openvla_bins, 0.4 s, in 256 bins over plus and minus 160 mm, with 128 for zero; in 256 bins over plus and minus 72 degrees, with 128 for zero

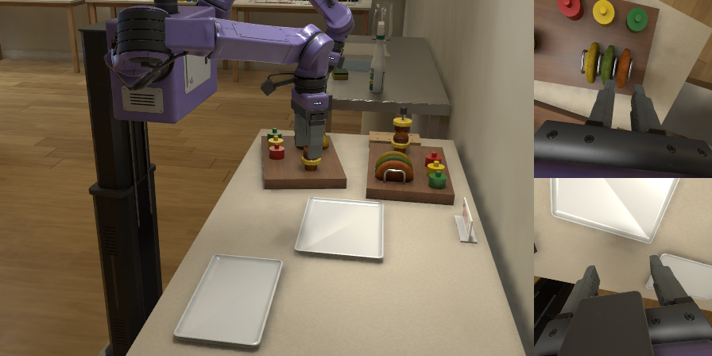R 88 -68 1284, 0 92 38, 29 37 -88, 72. L 156 -267 1809, -26 89 37, -4 -39 92, 26. Base. Camera 649, 1 -92 -39

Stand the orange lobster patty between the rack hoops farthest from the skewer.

128 128 128 128 128 128 194 128 124 126 128 128 128 69 128 128 128
